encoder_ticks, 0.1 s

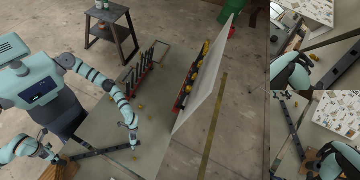R joints 75 59 -48 117 122 -118 121, 430 -131 202, -39 19 -90, 91 -9 -41, 26, tips 13 12 91, 13 66 91, 5 37 63. L joints 64 34 -33 52 84 -71 2, 678 202 54, -1 -1 -100, -83 55 0, 26, tips 13 -12 90, 13 -66 91, 5 -37 62. Torso joints 265. Base. Camera 814 38 1015, -35 42 -84, 73 68 4
2903,2716,1505,3379,3439,706,3422,26,13,12,91,13,66,91,5,37,63,2774,2432,1672,2644,3008,1238,2075,26,13,-12,90,13,-66,91,5,-37,62,265,0,0,2048

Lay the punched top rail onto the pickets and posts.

2961,2649,1408,3356,3383,672,3563,26,13,12,91,13,66,91,5,37,62,2775,2427,1673,2623,3004,1250,2054,27,13,-12,91,13,-66,91,5,-37,62,264,0,0,2048
